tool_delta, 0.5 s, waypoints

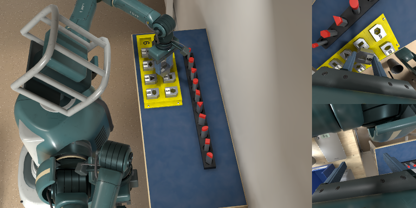R -95 1124 524, 0 100 0, -11 -1 99, 110. L 19 1362 1154, 0 100 -1, -70 -1 -71, 46. Base. Camera 1429, -1 81 59, 100 1 0

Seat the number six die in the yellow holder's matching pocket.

R500500500 L338418503501500573491 B500500500
